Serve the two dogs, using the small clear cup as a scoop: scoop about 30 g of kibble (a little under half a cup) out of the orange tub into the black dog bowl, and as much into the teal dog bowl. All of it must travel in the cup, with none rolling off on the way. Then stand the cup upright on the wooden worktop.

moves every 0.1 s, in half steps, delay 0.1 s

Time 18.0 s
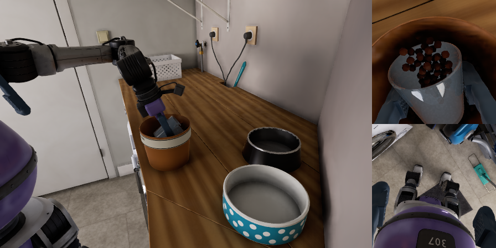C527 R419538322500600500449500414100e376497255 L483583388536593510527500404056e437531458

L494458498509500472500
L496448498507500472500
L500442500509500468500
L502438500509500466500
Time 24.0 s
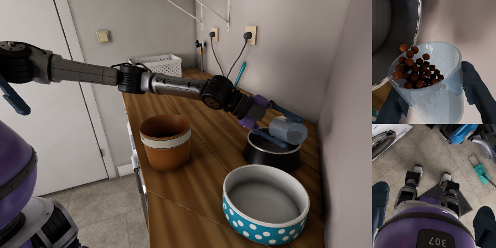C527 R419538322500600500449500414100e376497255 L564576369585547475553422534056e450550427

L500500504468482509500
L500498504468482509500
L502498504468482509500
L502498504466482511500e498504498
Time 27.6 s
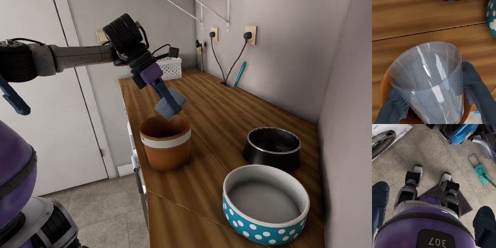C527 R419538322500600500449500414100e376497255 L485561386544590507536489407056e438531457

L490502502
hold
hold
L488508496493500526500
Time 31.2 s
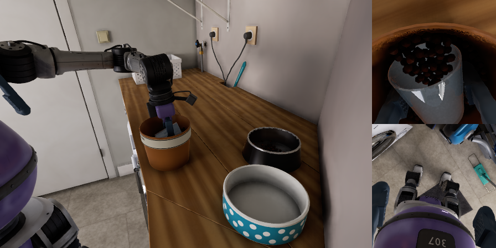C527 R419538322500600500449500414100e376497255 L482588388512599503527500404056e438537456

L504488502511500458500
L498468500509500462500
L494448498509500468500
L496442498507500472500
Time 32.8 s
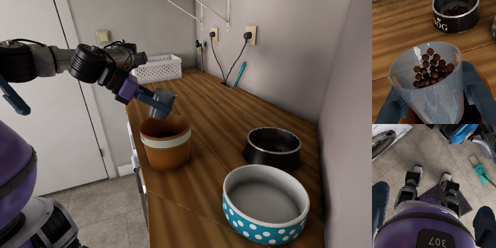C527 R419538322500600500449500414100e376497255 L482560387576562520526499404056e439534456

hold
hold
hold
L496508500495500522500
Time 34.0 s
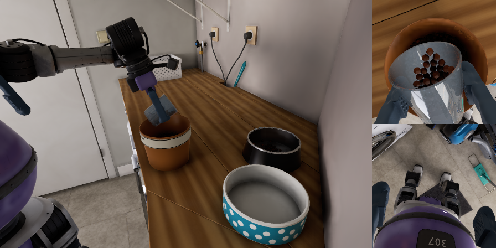C527 R419538322500600500449500414100e376497255 L478566386527596507527500404056e439533456

L492510498487500550500
L494508498487500548500
L496506498487500544500
L498502500491500538500
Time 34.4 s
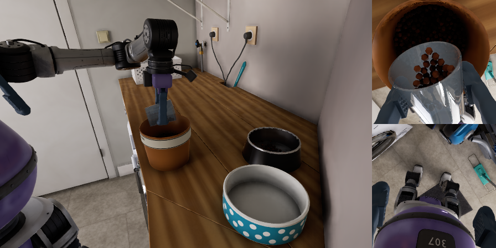C527 R419538322500600500449500414100e376497255 L477568386484599496526500404056e442535452

L498500500493500532500e512502482
L500500500493500530500
L500498500493500528500e510492486
L500500502496500516500
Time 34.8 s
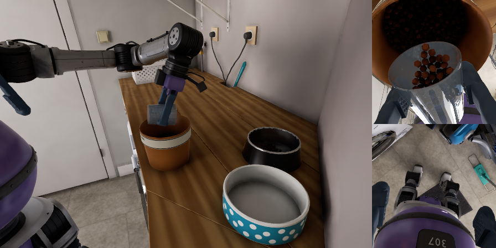C527 R419538322500600500449500414100e376497255 L476568386458590489526500404056e444536448

L502500500500500500500
L502504500505500478500
L504506502511500460500
L504506502513500450500
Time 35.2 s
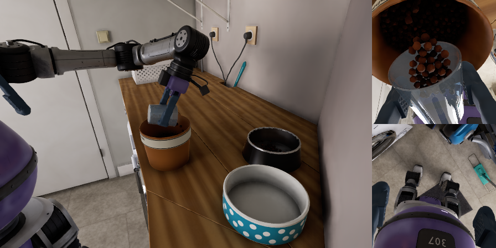C527 R419538322500600500449500414100e376497256 L477569386458590489526501403056e444534448

L506506502513500448500
L506506502513500450500
L506506502513500450500
L506506502513500450500
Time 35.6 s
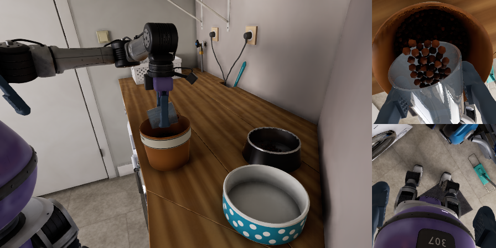C527 R419538322500600500449500414100e376497256 L478570386491600498526500404056e440532454

L506504502513500450500
L506498502515500450500
L506490502515500450500
L508476502513500448500
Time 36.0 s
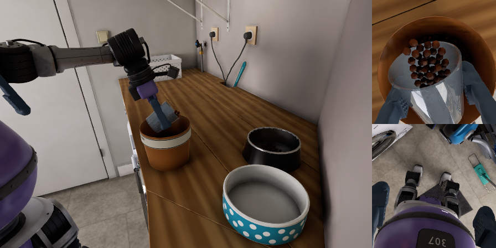C527 R419538322500600500449500414100e376497256 L479571387529595508526500403056e438532457

L510460504513500448500
L510452504513498450500
L510454502513498454500
L506472500509500470500
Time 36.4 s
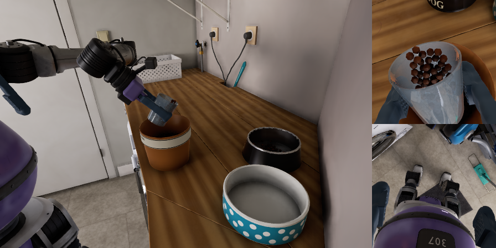C527 R419538322500600500449500414100e376497256 L481563387567572518526499404056e438533457

L502490500
hold
hold
hold
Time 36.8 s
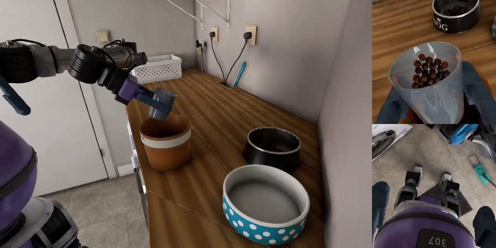C527 R419538322500600500449500414100e376497256 L482560387576561521526500404056e439533456

hold
hold
hold
hold
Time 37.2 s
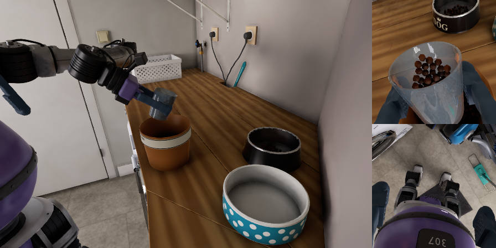C527 R419538322500600500449500414100e376497256 L482560388576562521526500404056e439533456

hold
hold
hold
hold
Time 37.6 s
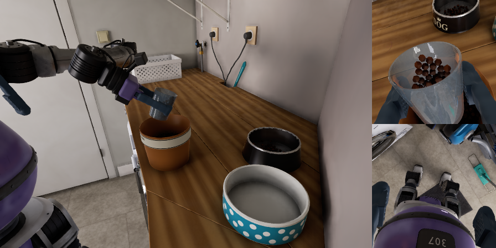C527 R419538322500600500449500414100e376497255 L482560388576562521526500404056e439533456

hold
hold
hold
hold
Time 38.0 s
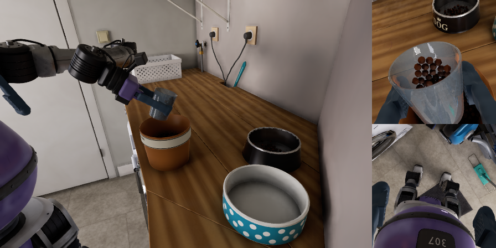C527 R419538322500600500449500414100e376497255 L482560388576562521526500404056e439533456

hold
hold
hold
L527494461486514500500
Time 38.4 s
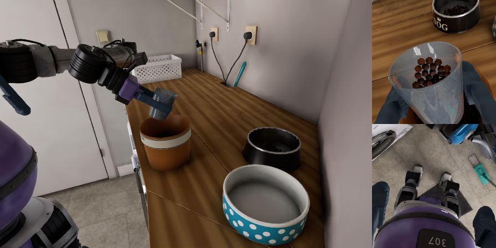C527 R419538322500600500449500414100e376497256 L482560388576562521526500404056e439533456

L552492421474528503500e508494490
L560496408470532505500
L562502408468532505500
L560508410468534505500
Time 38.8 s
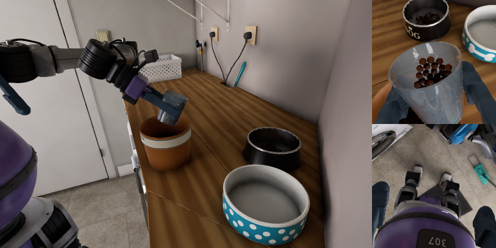C527 R419538322500600500449500414100e376497255 L491559374576565499511486402056e441533454

L560514410470534503500
L560520410470532505500
L560524412470532505500
L560526414470532505500
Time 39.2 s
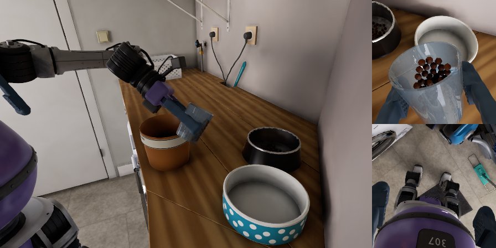C527 R419538322500600500449500414100e376497255 L505562355569564467489464407056e443536449

L560528416472532505500
L560528416472530507500
L558528416472530507500
L558522418474528507500
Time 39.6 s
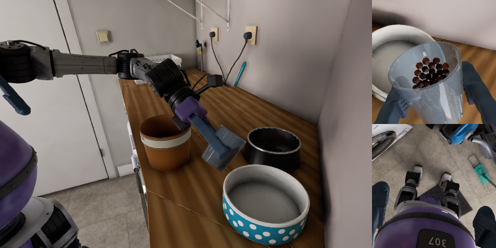C527 R419538322500600500449500414100e376497255 L516568339557558443473447419056e448541439

L558518424476526507500
L539510451482518502500
L514504482
hold
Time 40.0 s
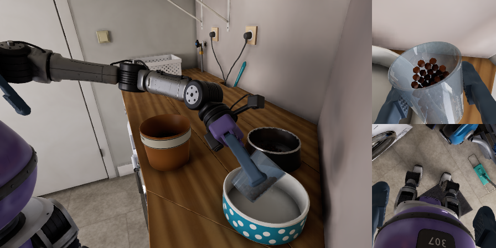C527 R419538322500600500449500414100e376497256 L529573321539548422461432438056e452547423

hold
hold
hold
L500500500
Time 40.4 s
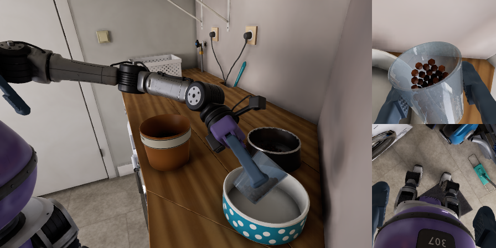C527 R419538322500600500449500414100e376497255 L529573321540547421460431439056e452548423

hold
hold
L500502498498498504500
L498504498489488522500
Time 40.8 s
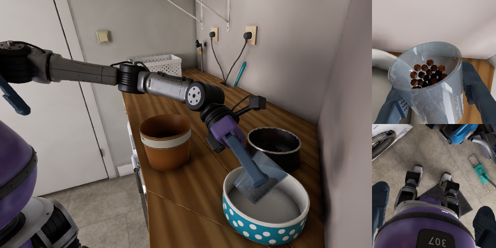C527 R419538322500600500449500414100e376497255 L529573321540547421460431439056e452548423

L496508498479476541500e500496502
L496510498475470549500
L496508500475470551500
L496510500475472551500
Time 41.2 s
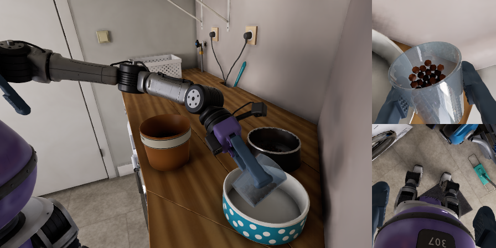C527 R419538322500600500449500414100e376497255 L529574320540547421489417445056e452547423

L496510498477472549500
L498508498477472545500
L500504498479474543500
L500502502481478538500
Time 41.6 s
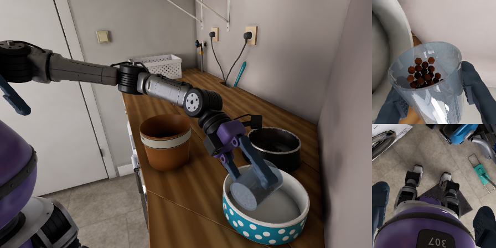C527 R419538322500600500449500414100e376497255 L528576320540547421531412464056e452548423

L502498502483480534500e502492502
L504498502483480534500
L504498502483480534500
L502498502483480534500
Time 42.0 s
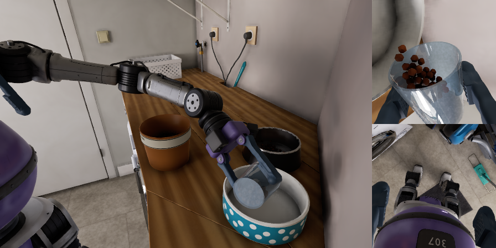C527 R419538322500600500449500414100e376497255 L528576321540547421560422483056e452547423

L504498502483480534500
L504498502483480532500
L502498502485482532500
L502498502485482534500
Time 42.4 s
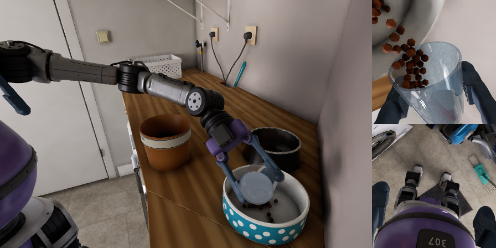C527 R419538322500600500449500414100e376497255 L529576321540547421579439504056e452547423

L504498502485482532500
L502500500490488518500
hold
hold
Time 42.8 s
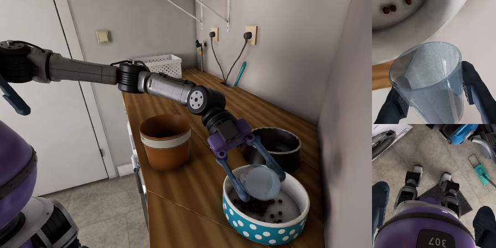C527 R419538322500600500449500414100e376497255 L530575321539547421589458519056e452547422

L502500502500500500500
hold
hold
L507484536516506484500e499478526
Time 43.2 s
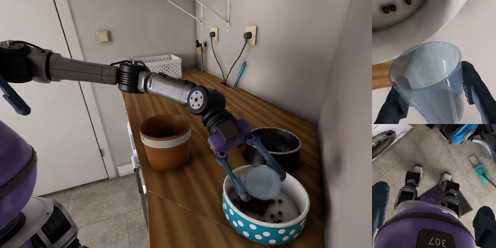C527 R419538322500600500449500414100e376497255 L530575321539547421589458520056e452547422

L514470576533512465500e497460550
L512462596537514461500e490458564
L509468600537514463500e484464566
L505474602537514465500
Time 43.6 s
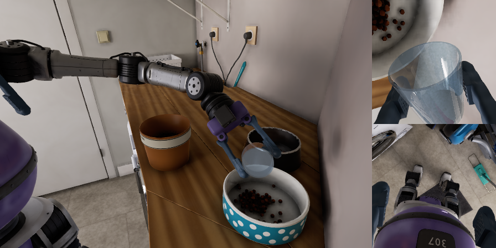C527 R419538322500600500449500414100e376497255 L532570335545553428579439504056e451540432

L501480604535512467500
L499488606535510467500
L497496606537510467500
L497504604539510467500
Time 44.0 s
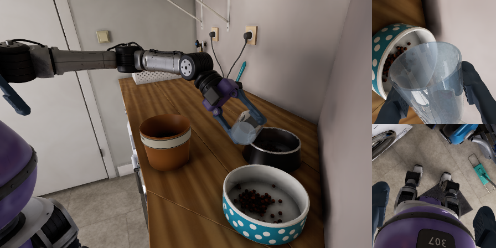C527 R419538322500600500449500414100e376497255 L532566358553559439560423478056e445535447

L497512602541510467500
L498518596543510467500
L498524590545510465500
L500528580545508465500
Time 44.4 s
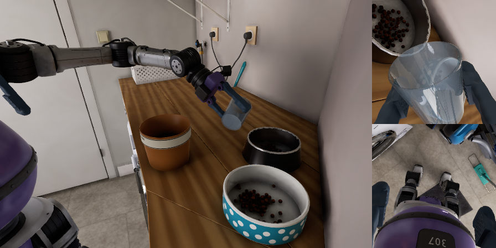C527 R419538322500600500449500414100e376497255 L532567378563561452539421452056e436532460

L504528574543508465500
L504532568543508465500
L506534562545508465500
L507534558545508465500
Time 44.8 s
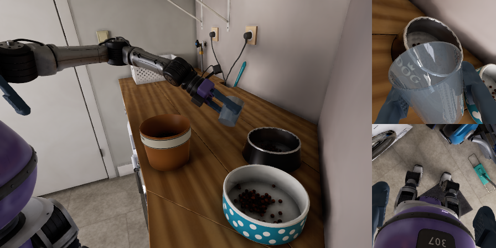C527 R419538322500600500449500414100e376497255 L532574398578555469513438422056e429531467

L507534554545510465500
L509534552545510465500
L511534550545508463500
L509532542541508465500
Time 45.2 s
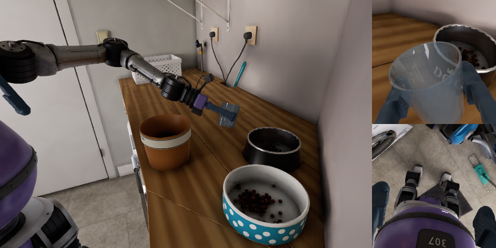C527 R419538322500600500449500414100e376497255 L533582410589541480493468406056e426532469

L507532534537508469500
L507530522525506479500
L504530510514504490500
L502528504506500496500
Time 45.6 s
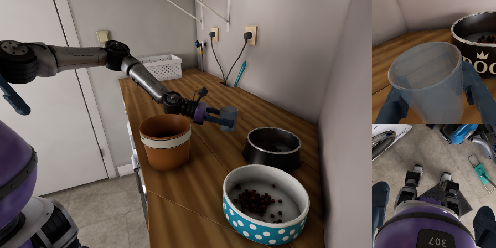C527 R419538322500600500449500414100e376497255 L535589418595526483484496401056e426536468

L500526502502500498500e508506492
L500516500e510500492
L500504500e502500498
hold
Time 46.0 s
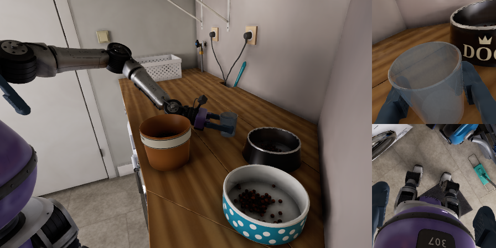C527 R419538322500600500449500414100e376497255 L535595418596524483483499401056e428537467

hold
L500498500500500500531
hold
L500500500
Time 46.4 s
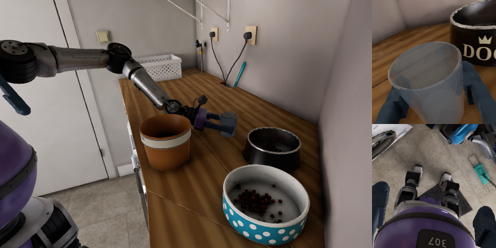C527 R419538322500600500449500414100e376497255 L535595418596524483483499401057e428537467

hold
L496498500
L476488505
L454476509
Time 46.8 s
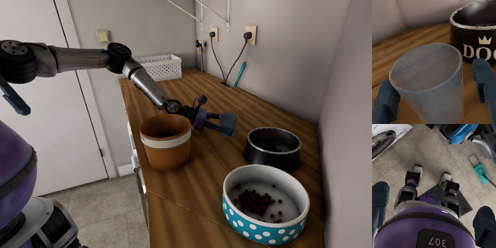C527 R419538322500600500449500414100e376497255 L535594418596524483483499401087e428537467

L444468509
L448464509
L458456507
L466446505
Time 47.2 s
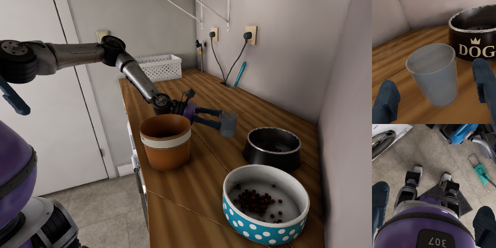C527 R419538322500600500449500414100e376497255 L524588420596524483483499401087e421530473

L474438505
L480438505
L490460500
hold
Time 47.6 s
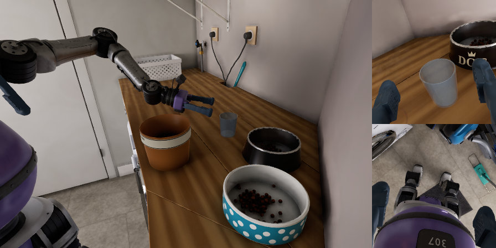C527 R419538322500600500449500414100e376497255 L518575422596524484483499401087e413522478

L502500500
hold
hold
hold
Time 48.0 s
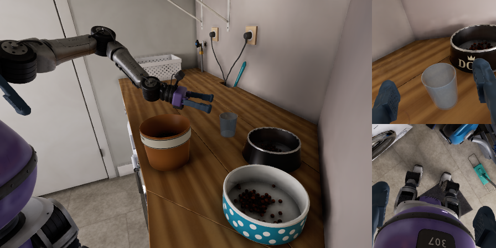C527 R419538322500600500449500414100e376497255 L517573422596524483483499401087e413522478

L500500500
hold
hold
hold
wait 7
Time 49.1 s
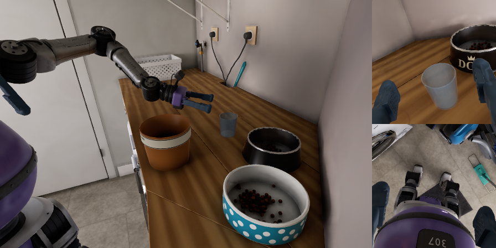C527 R419538322500600500449500414100e376497255 L517573422596524483483499401087e412522478

done
